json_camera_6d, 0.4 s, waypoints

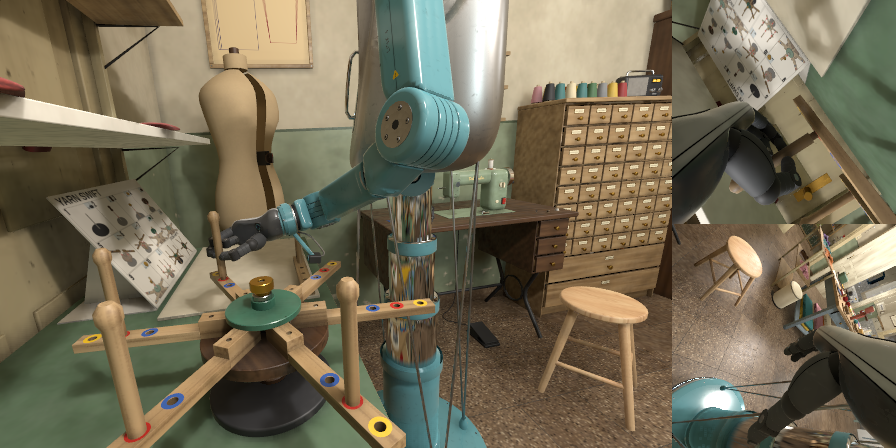R 254 -13 1056, -4 100 -3, 98 3 -19, 96, tips 15 -12 123, 21 106 124, 4 106 125. L -217 58 554, -52 42 -74, 84 9 -54, 3, tips 18 -32 106, 18 -57 108, 6 -44 68. Base. Camera 329, -5 -97 -24
{"right": {"position": [0.254, -0.013, 1.056], "rotation": [0.191, 0.040, 0.981, 0.981, 0.035, -0.192], "gripper": 0.096, "thumb": [0.015, -0.012, 0.123], "index": [0.021, 0.106, 0.124], "middle": [0.004, 0.106, 0.125]}, "left": {"position": [-0.217, 0.058, 0.554], "rotation": [0.159, 0.901, 0.403, 0.838, 0.093, -0.538], "gripper": 0.003, "thumb": [0.018, -0.032, 0.106], "index": [0.018, -0.057, 0.108], "middle": [0.006, -0.044, 0.068]}, "base": [0.000, 0.000, 0.000]}

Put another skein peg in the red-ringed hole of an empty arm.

{"right": {"position": [0.253, -0.012, 1.056], "rotation": [0.191, 0.040, 0.981, 0.981, 0.035, -0.192], "gripper": 0.096, "thumb": [0.015, -0.012, 0.123], "index": [0.021, 0.106, 0.124], "middle": [0.004, 0.106, 0.125]}, "left": {"position": [-0.217, 0.060, 0.554], "rotation": [0.160, 0.901, 0.403, 0.838, 0.092, -0.538], "gripper": 0.000, "thumb": [0.017, -0.033, 0.105], "index": [0.019, -0.053, 0.106], "middle": [0.006, -0.044, 0.068]}, "base": [0.000, 0.000, 0.000]}
